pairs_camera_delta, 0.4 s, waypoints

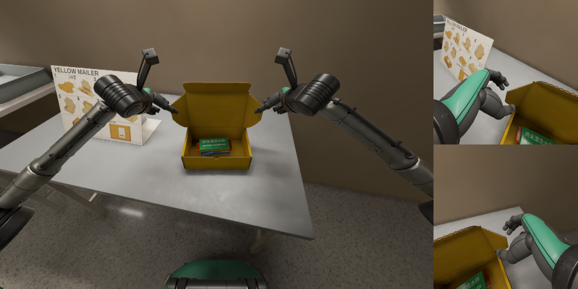R 159 -130 500, -49 18 85, 68 -54 50, 47, tips 15 17 124, 23 81 125, 6 77 126, -10 41 61, -22 40 55. L -162 -128 498, 48 16 86, 70 52 -48, 46, tips 15 -17 124, 23 -79 124, 6 -77 125, -10 -40 61, -22 -39 56. Base. Head 0 38. Camera 1268, 0 -68 -73

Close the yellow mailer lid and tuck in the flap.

R: position x=+32 y=-16 z=-10 rotation rx=-0.1 ry=-11.6 rz=-12.6 grip=+9 thumb thumb_x=+0 thumb_y=-5 thumb_z=-1 index index_x=+0 index_y=+1 index_z=+0 middle middle_x=+0 middle_y=+5 middle_z=+0 ring ring_x=+0 ring_y=-1 ring_z=+5 little little_x=+0 little_y=-1 little_z=+4 | L: position x=-30 y=-16 z=-11 rotation rx=+0.0 ry=+11.5 rz=+12.6 grip=+10 thumb thumb_x=+0 thumb_y=+7 thumb_z=+0 index index_x=+0 index_y=-4 index_z=+1 middle middle_x=+0 middle_y=-5 middle_z=+0 ring ring_x=+0 ring_y=-1 ring_z=+5 little little_x=+0 little_y=-1 little_z=+3 | base forward=+0 left=+0 turn_left=+0.0
